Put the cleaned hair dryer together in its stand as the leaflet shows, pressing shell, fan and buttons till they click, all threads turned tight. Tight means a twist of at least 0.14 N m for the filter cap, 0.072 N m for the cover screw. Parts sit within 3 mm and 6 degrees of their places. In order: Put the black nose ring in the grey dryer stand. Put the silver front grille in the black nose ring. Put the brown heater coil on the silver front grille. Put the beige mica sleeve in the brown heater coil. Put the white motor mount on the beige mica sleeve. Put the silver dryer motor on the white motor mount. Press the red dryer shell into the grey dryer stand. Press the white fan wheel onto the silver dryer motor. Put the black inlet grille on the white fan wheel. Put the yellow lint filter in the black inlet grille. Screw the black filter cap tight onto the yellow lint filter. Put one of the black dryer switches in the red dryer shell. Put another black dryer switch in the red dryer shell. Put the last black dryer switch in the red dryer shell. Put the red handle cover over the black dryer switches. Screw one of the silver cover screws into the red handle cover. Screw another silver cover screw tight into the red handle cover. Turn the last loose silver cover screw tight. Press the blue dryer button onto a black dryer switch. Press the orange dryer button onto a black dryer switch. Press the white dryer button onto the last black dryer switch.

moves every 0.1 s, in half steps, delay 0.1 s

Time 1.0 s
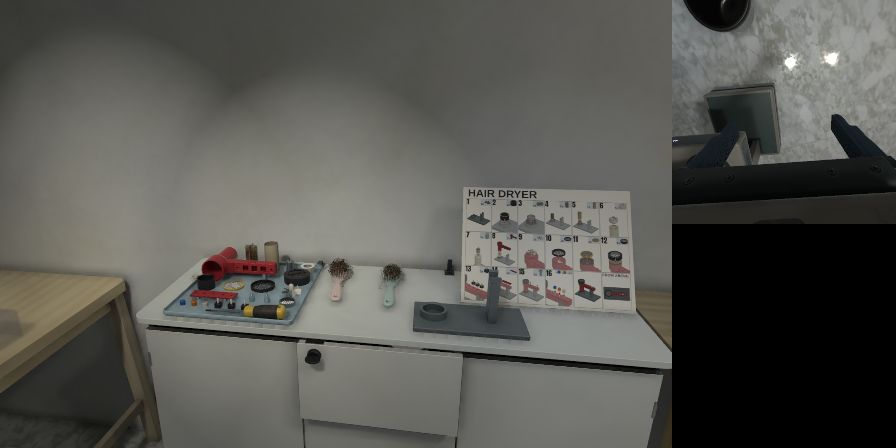C518 R571597250500600500592500461110e491520219

hold
B500500503
B500500509
B500500519
B500500530
B500500540
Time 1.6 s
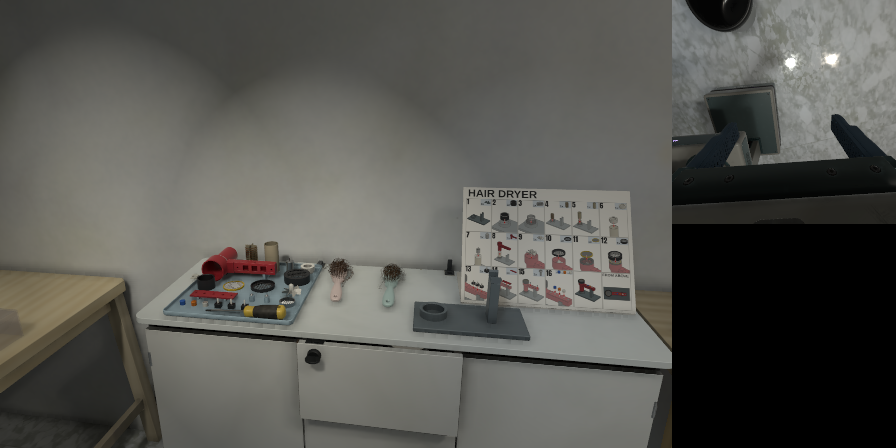C518 R570597253499600500593500463110e490520220

R498500502 B500500549
B500500557
B500500564
B500500571
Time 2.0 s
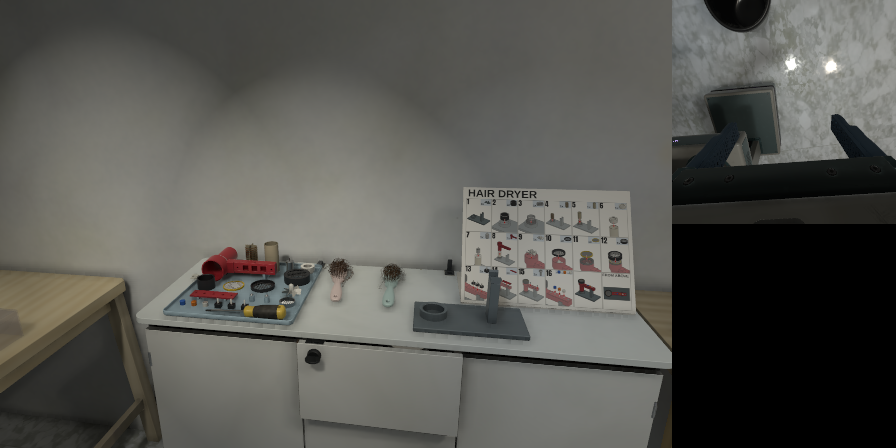C518 R561597267500600500597500477110e487520223

B500500576
B500500581
B500500585
B500500588
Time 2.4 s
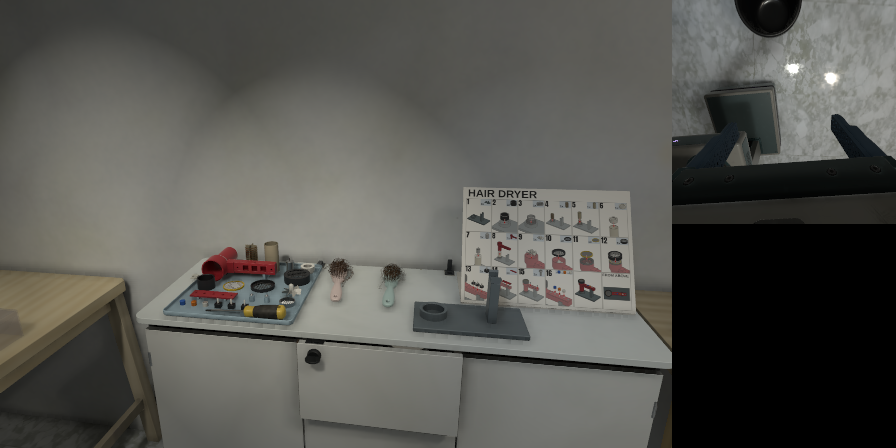C518 R545597285500600500600500498110e481520226

B500500589
R498500500 B500500589
B500500588
B500500586
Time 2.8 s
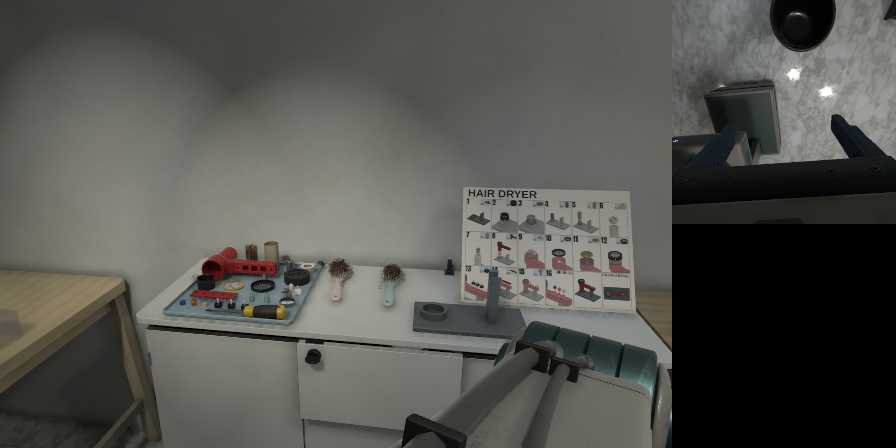C518 R521597301500600499597500523110e474520228

B500500582
B500500577
B500500572
B500500565
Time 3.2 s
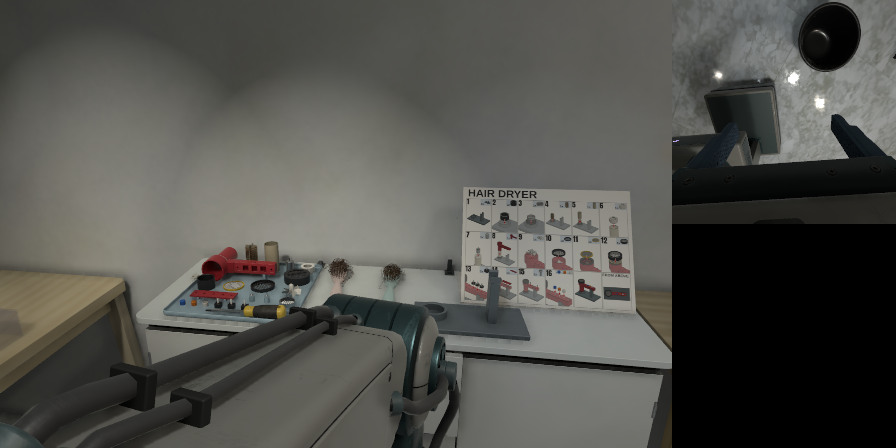C518 R497597310500600499590500544110e468520228

R502500500 B500500558
B500500549
B500500540
B500500530
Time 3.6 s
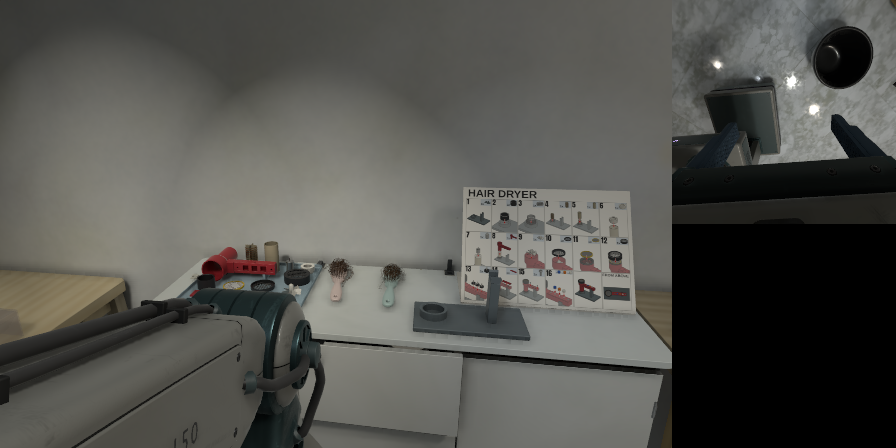C518 R480597313500600499582500558110e464520228

B500500521
R502500502 B500500511
B503500503
R502500500 B511500499
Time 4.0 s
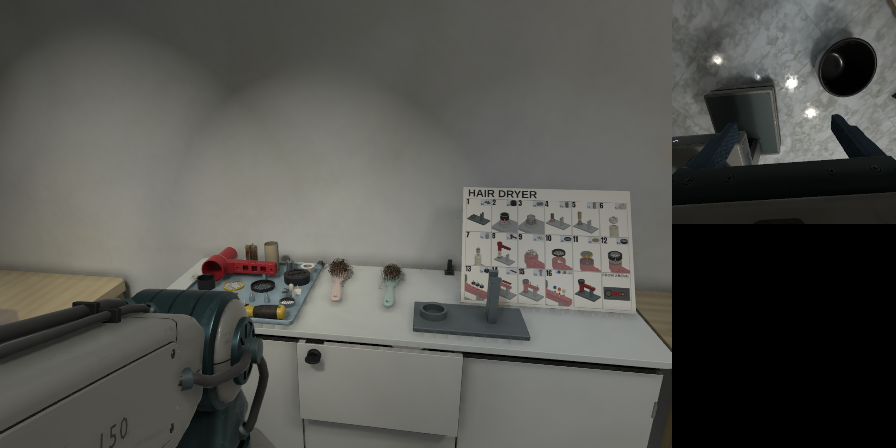C518 R474597313500600499579500562110e463520228

R500500500 B522500499
B533500500
B543500501
B552500501
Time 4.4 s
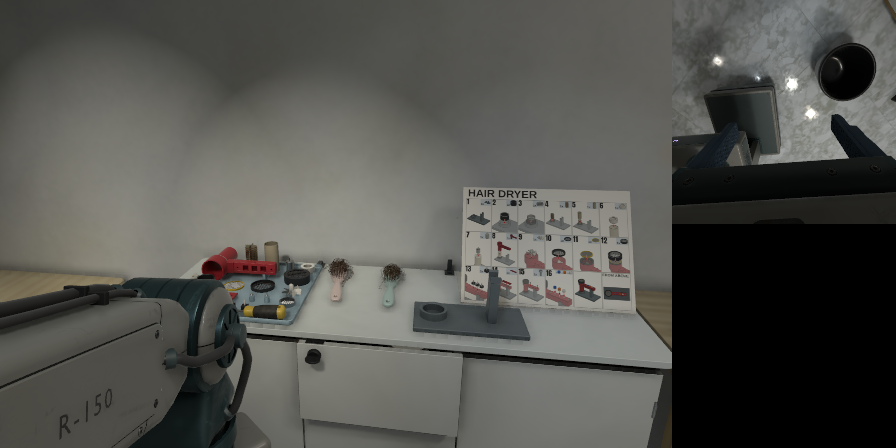C518 R468597321500600500579500562110e455520237

B560500501
B566500501
B570500502
B572500502
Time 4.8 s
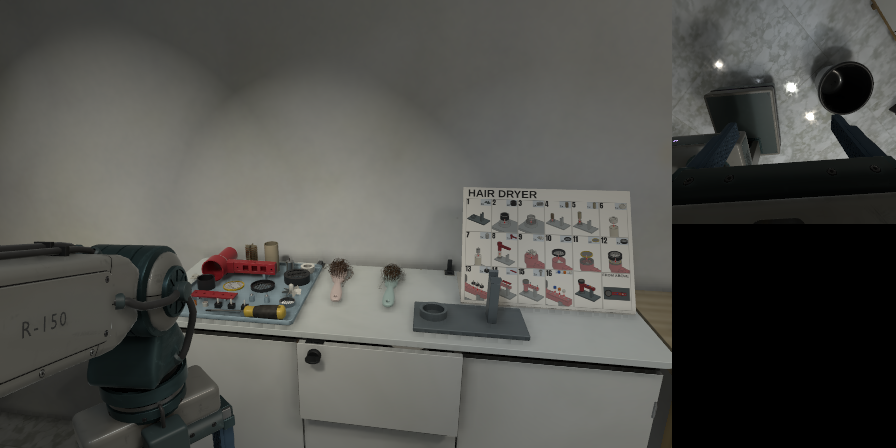C518 R453597340500600499579500562110e439520257

B572500502
B571500501
B567500501
B562500501
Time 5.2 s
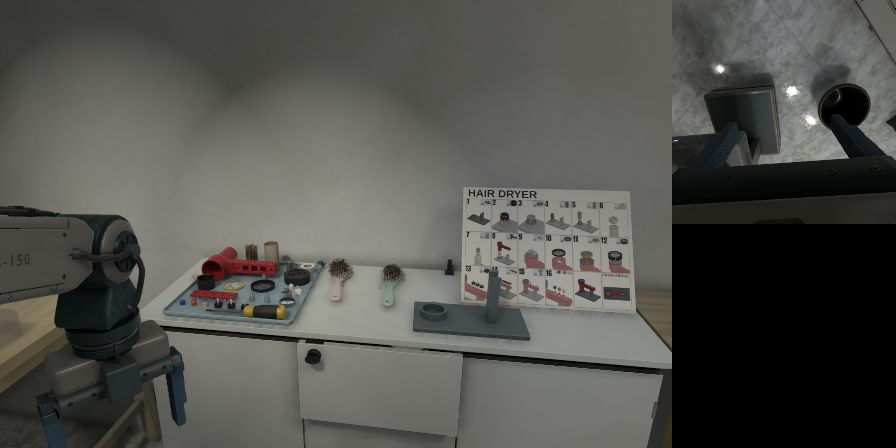C518 R434597363500600499578500562110e421520280

B555500501
B547500501
B537500501
B527500501
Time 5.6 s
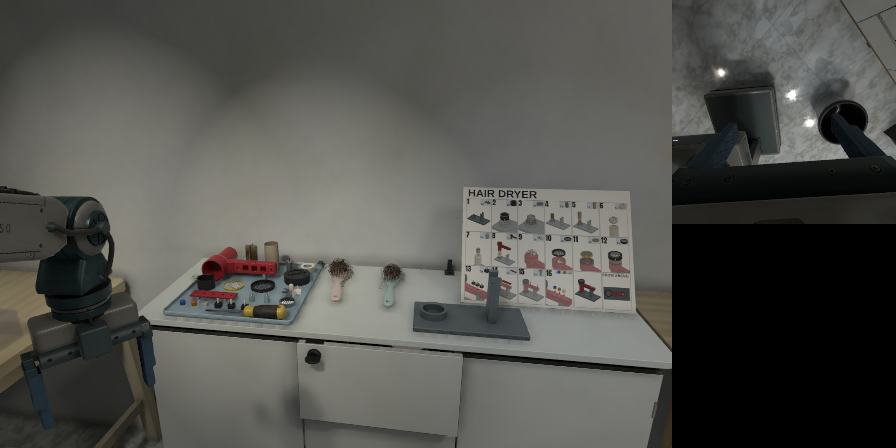C518 R420597379500600499578500562110e409520295

B515500500
B506500498
B502500491
B503500480
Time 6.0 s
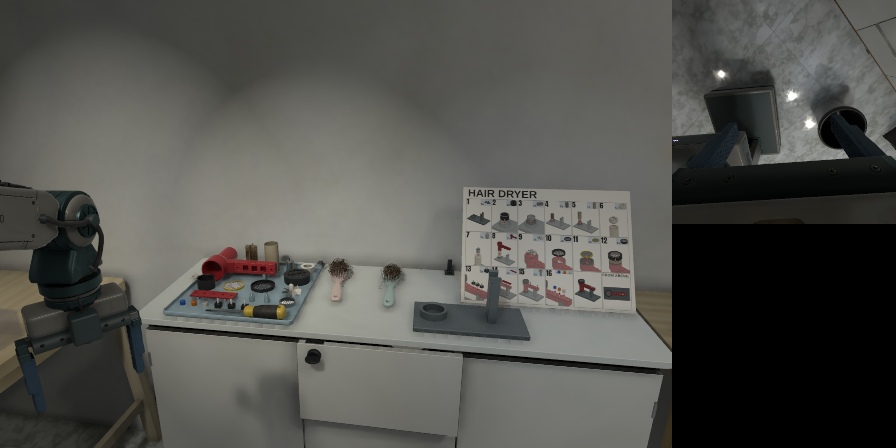C518 R417597384500600499578500562110e406520298

B506500467
R502500500 B509500456
B512500446
B514499437
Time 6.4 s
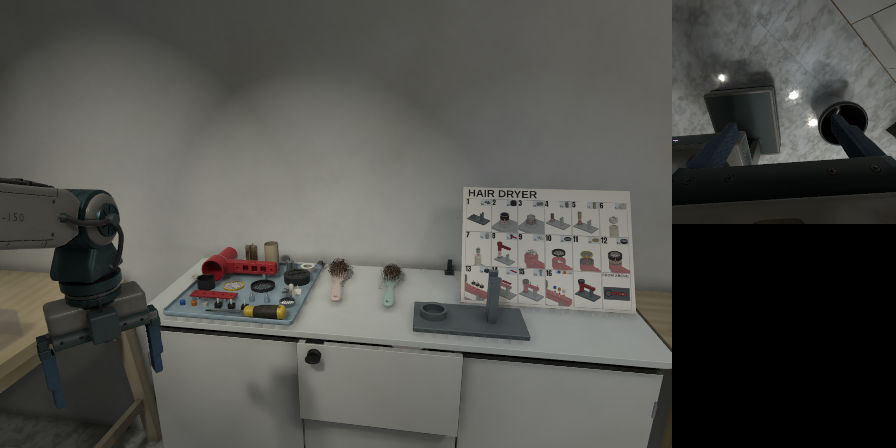C518 R426597385500600499584500555110e407520301

B516499430
R502500500 B517499424
B518499420
B518499415
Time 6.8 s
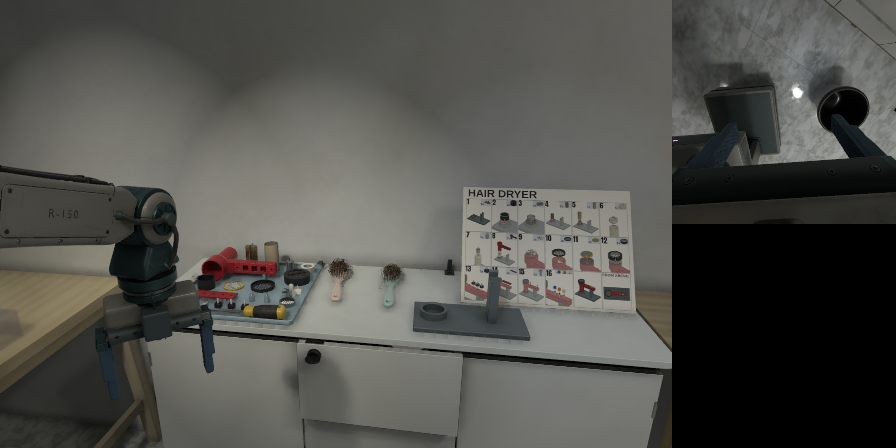C518 R445597386500600499593500537110e410520308

B518498413
B519498412
B519498414
B518499419
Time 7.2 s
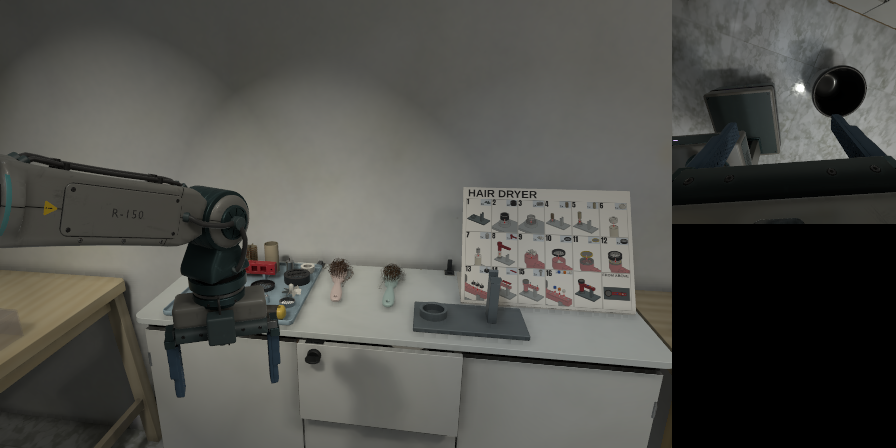C518 R468597381500600500599500514110e415520314

B517499423
B515499429
B514499436
B512499445
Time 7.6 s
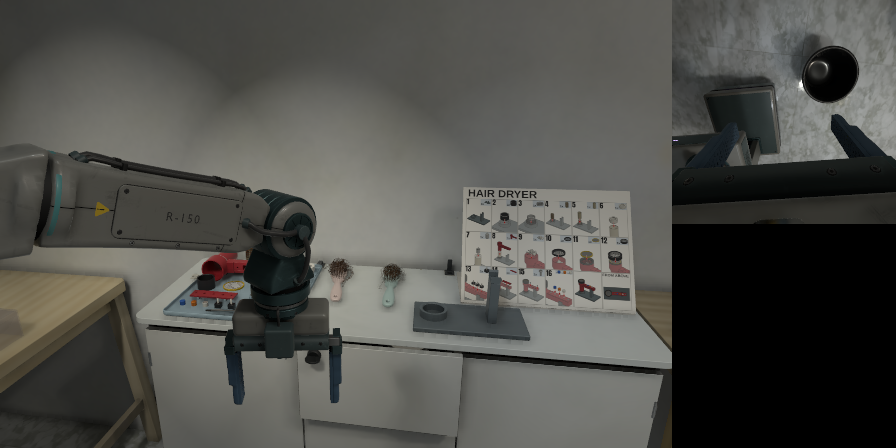C518 R486597373500600500600500493110e420520318

B510499455
B508499466
R498500500 B505500478
R498500502 B503500489
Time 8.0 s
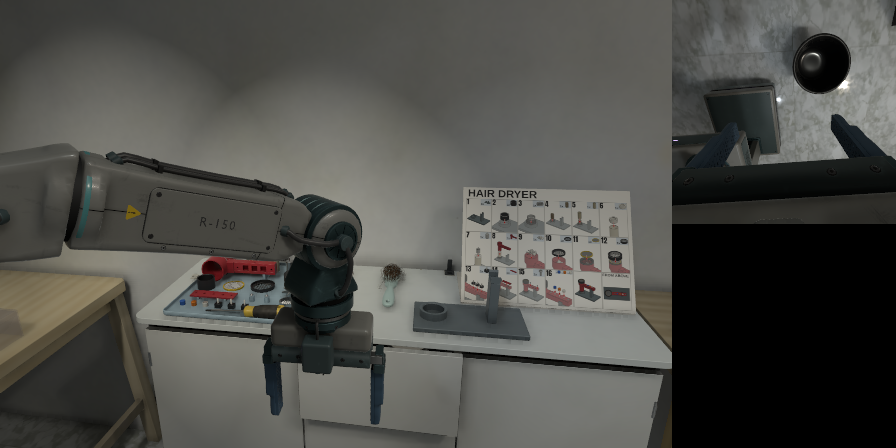C518 R495597366499600500598500481110e423520319

hold
hold
hold
hold
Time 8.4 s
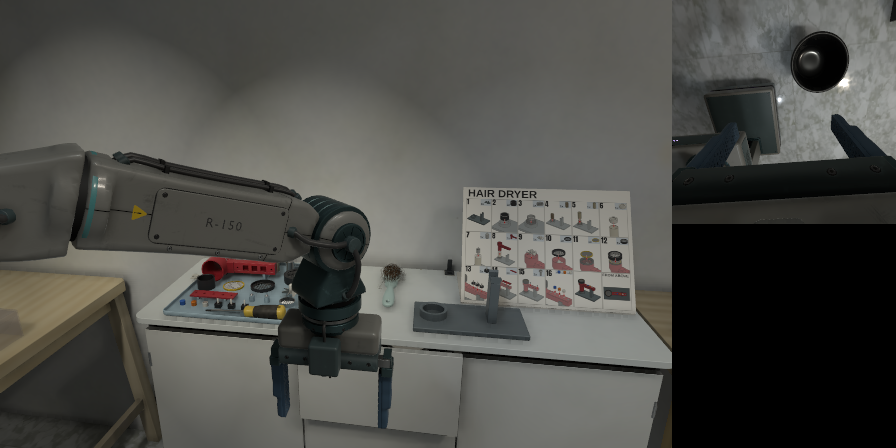C518 R496597366500600500598500480110e423520320

R500498500
R500490500e500490500
R500480500e500480500
R500472500e500470500
R500466500e500464500
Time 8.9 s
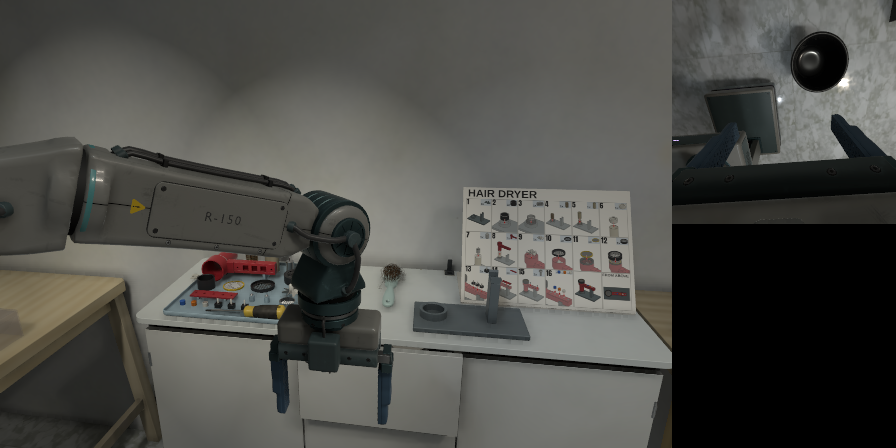C518 R496594366500600500598500480110e423516320

R500456500e500458500
R500448500e498456500
R500446500e498456498
R500450500e500456500
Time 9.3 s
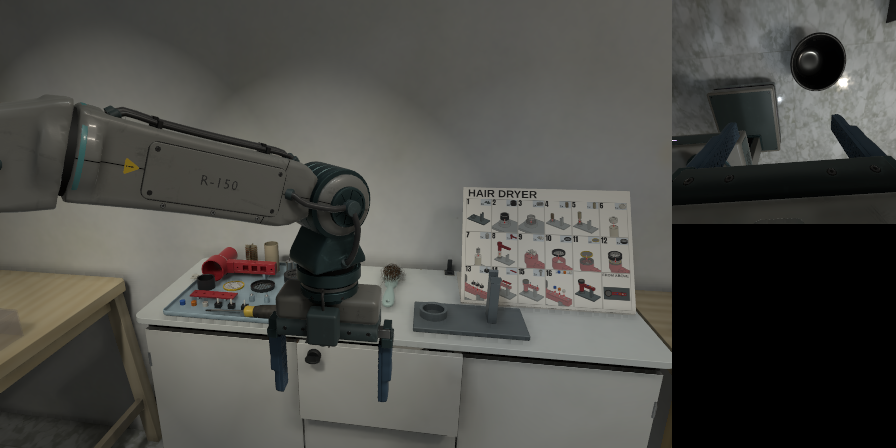C518 R496585366500600500598500480110e423508319

R500454500e500456500
R500456500e500456500
R500456500e500456500
R500456500e500456500
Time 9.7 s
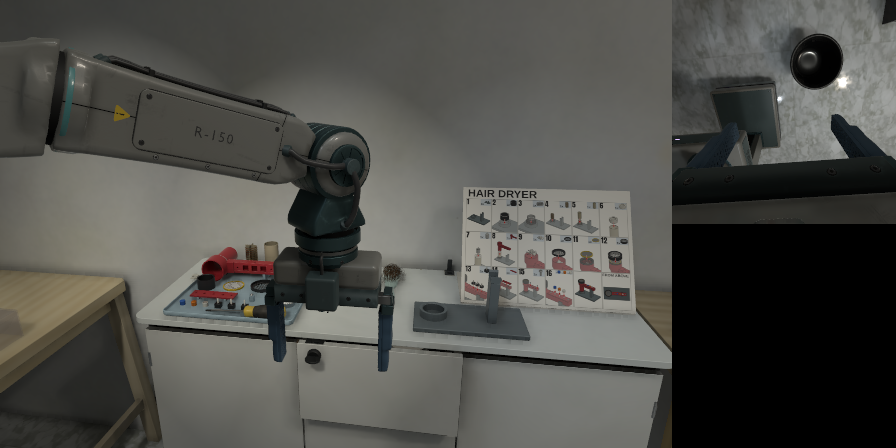C518 R496576366500600500598500480110e423499319

R500458500e500456500
R500458500e500456500
R500456500e500456500
R500456500e500456500
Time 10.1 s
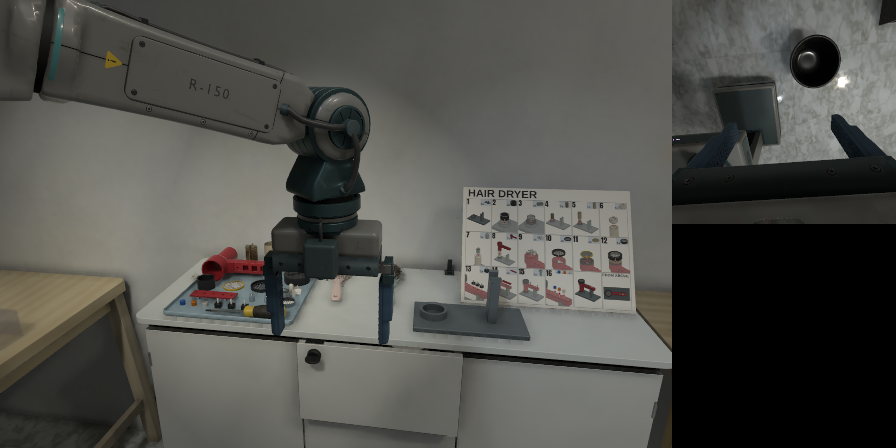C518 R496567366500600500598500480110e423490319

R500458500e500456500
R500456500e500456500
R500456500e500456500
R500456500e500456500
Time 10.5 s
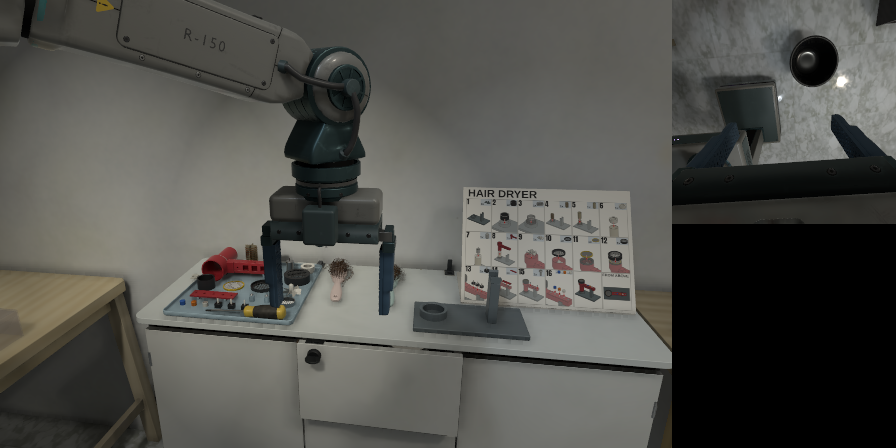C518 R496558366500600500598500480110e423481319

R500456500e500456500
R500458500e500456500
R500456500e500456500
R500456500e500456500
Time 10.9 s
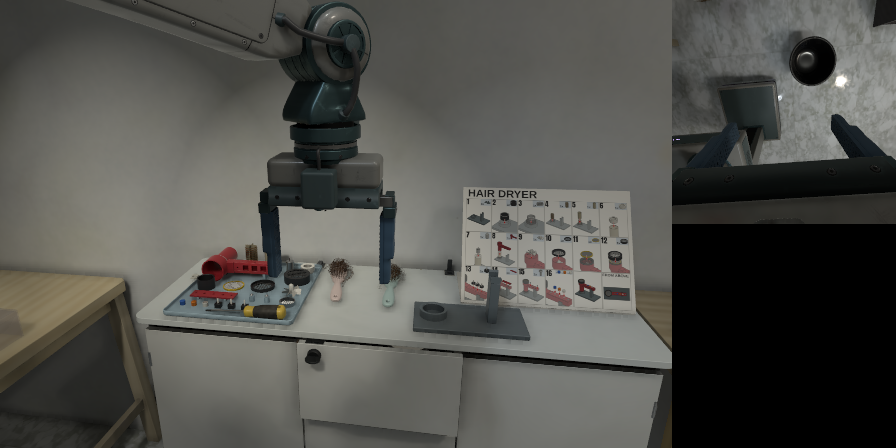C518 R496549366500600500598500480110e423472319

R500454500e500456500
R500456500e500456500
R500456500e500456500
R500456500e500456500
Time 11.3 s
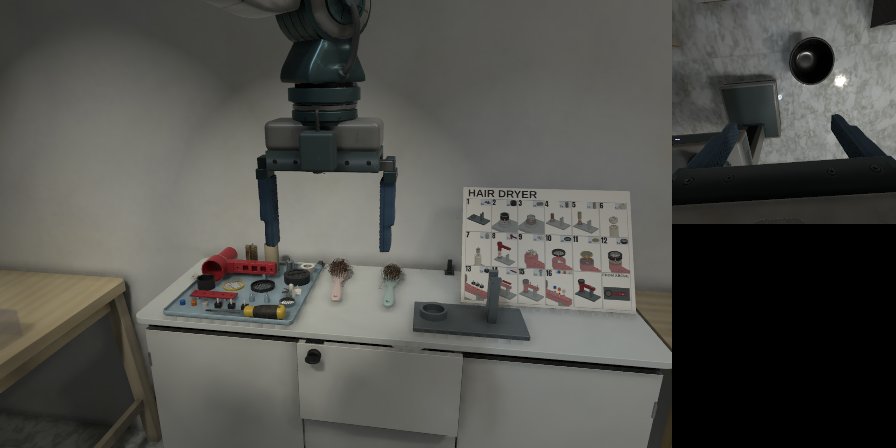C518 R496540366500600500598500480110e423463319

R500458500e500456500
R500456500e500456500
R500456500e500456500
R500458500e502456500
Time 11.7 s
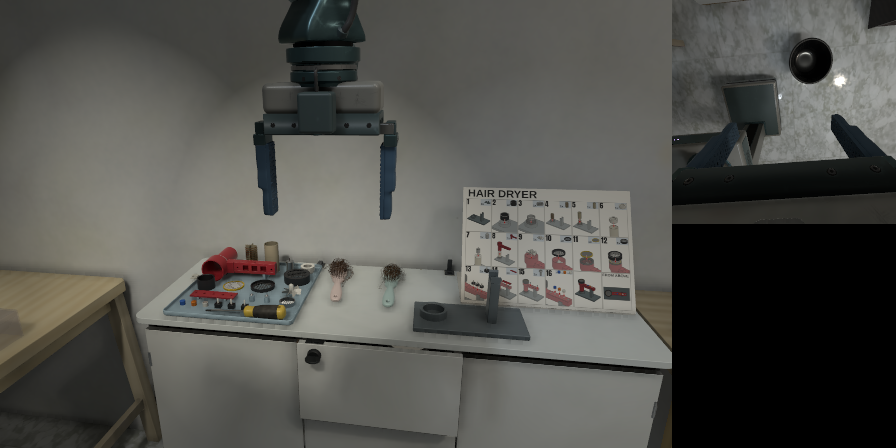C518 R496531366500600500598500480110e423454319

R500466500e502456502
R500476500e502464502
R500486502e502478502
R500494500
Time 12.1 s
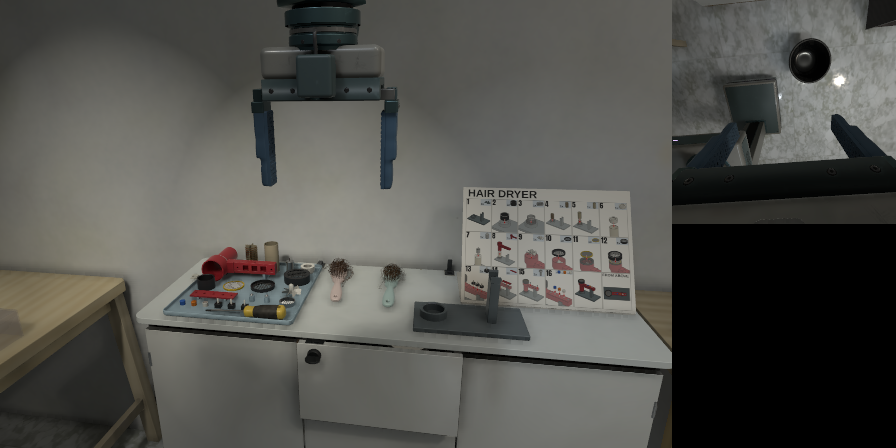C518 R496525366500600500598500480110e423447320

hold
hold
hold
B501500500
B505500499
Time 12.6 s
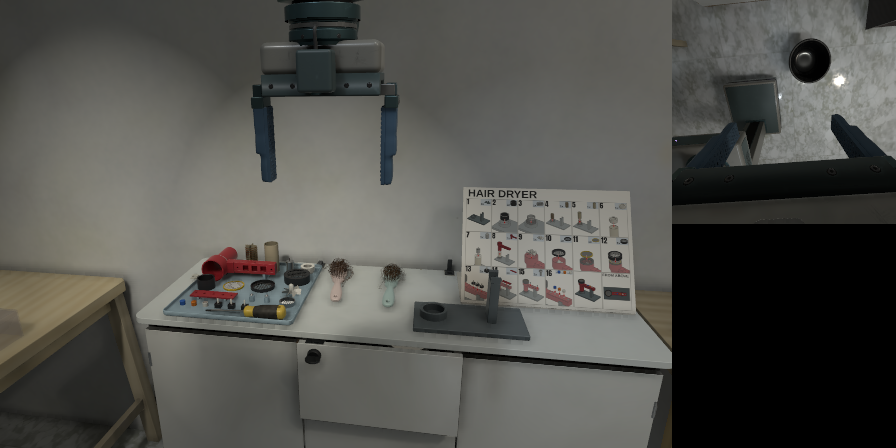C518 R496525366500600500598500480110e423447320

B513500499
B523500499
B533500499
B542500499
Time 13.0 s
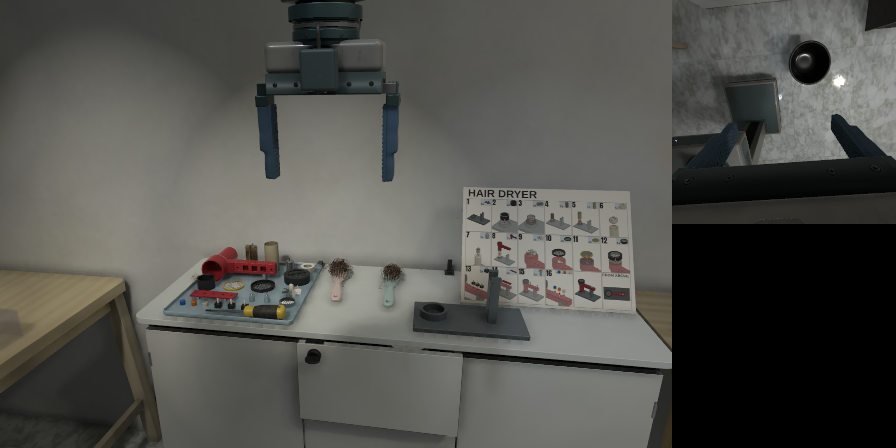C518 R497524371500600500598500479110e425447328

B550500498
B557500498
B563500497
B567500497
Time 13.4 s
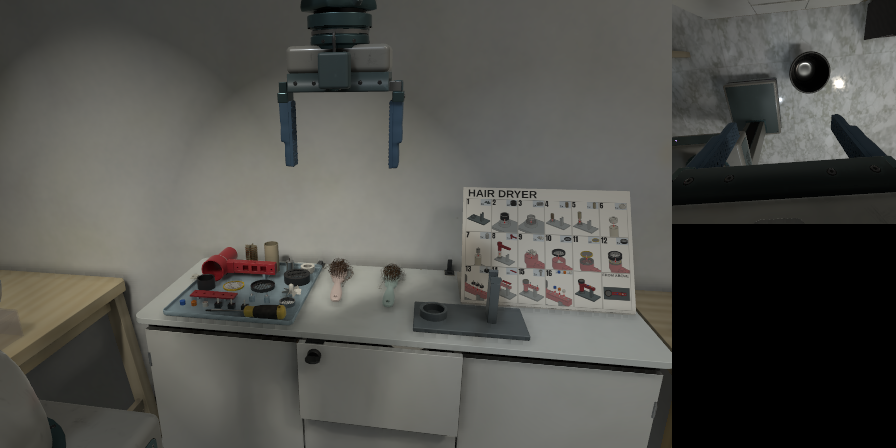C518 R502524392500600500598500479110e430447349

B571500497
B574500497
B575500497
B575500497
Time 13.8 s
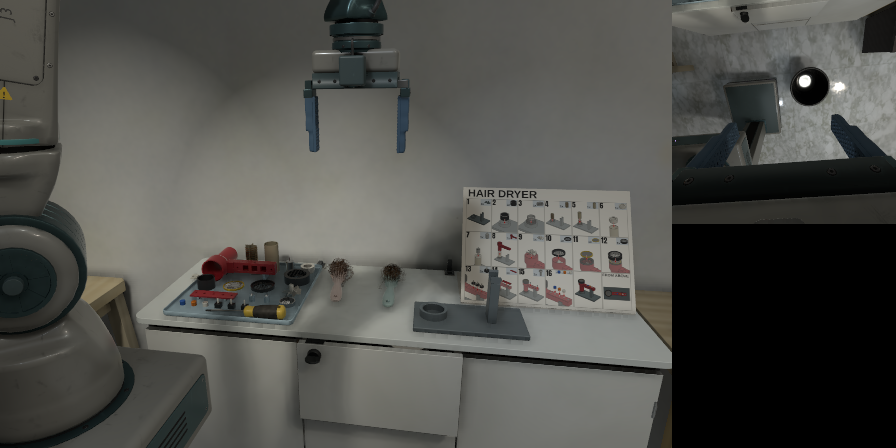C518 R508524419500600500598500478110e436447378

B574500497
B572500497
B567500497
B562500497
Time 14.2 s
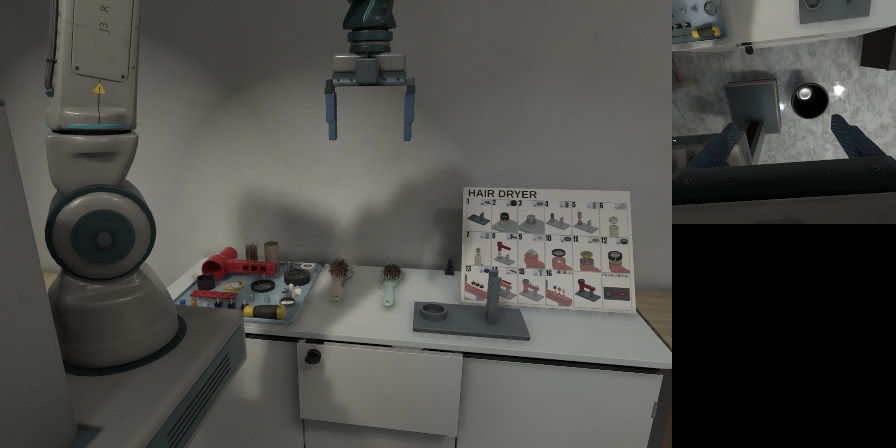C518 R515525448500600500597500478110e442447406

B556500498
B549500498
B541500499
B533500499
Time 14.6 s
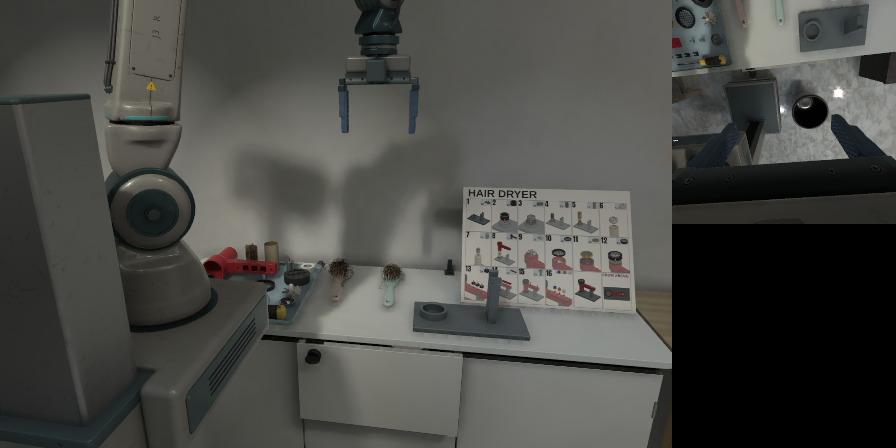C518 R520525469500600499597500477110e447447426

B524500499
B514500499
hold
hold
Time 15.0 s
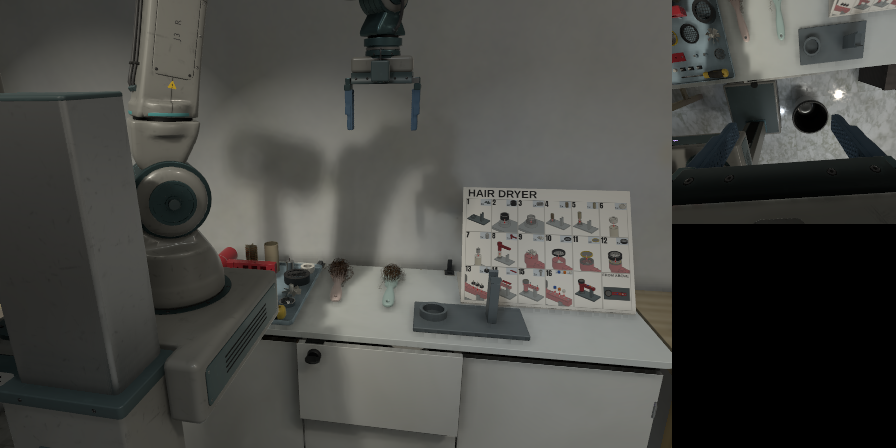C518 R523525477499600499597500477110e448447433

hold
hold
hold
hold
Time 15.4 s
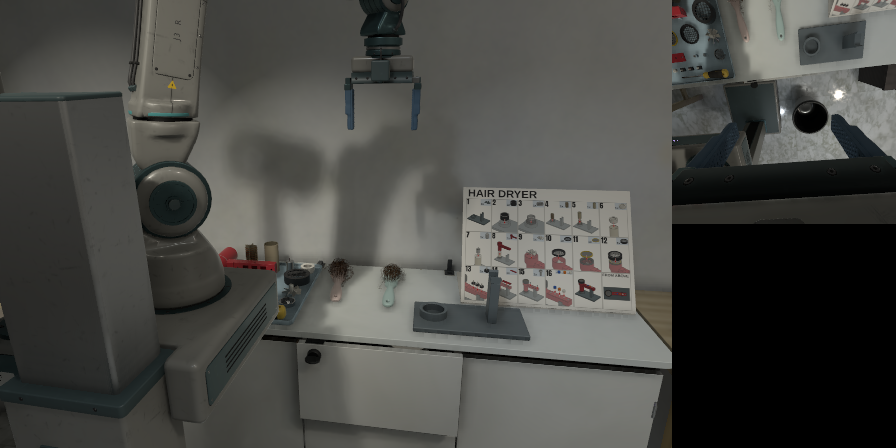C518 R522525477500600500597500477110e448447432

R489508505
R476520515
R459534525
R446544533
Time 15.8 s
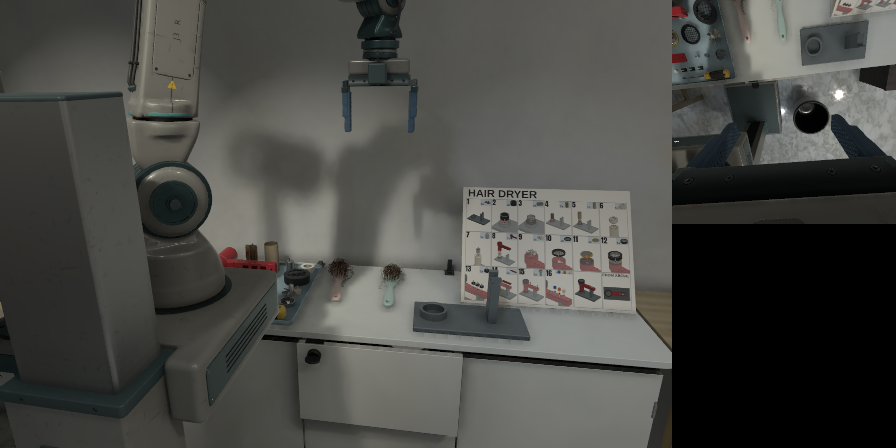C518 R519527478500600500597500477110e447447432

R433556541
R421564546
R416568549
R418568549
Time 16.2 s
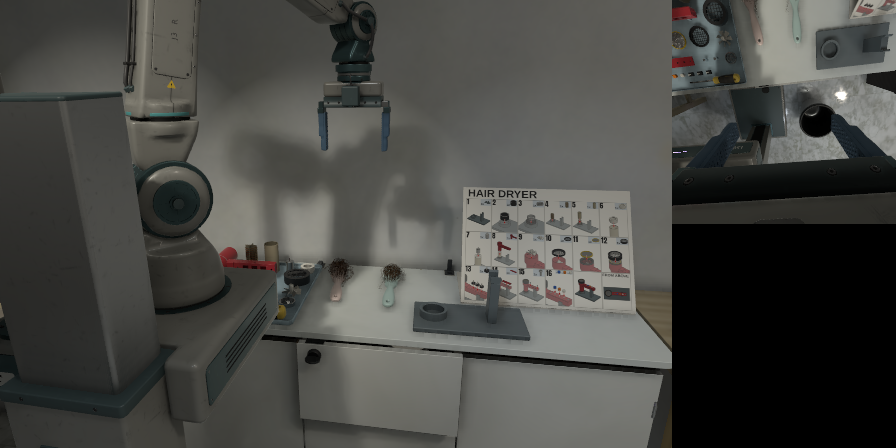C518 R505539487500600499597500477110e444446433

R418568549
R418568551500498500460
R416570551500498500460
R416568551502500500460
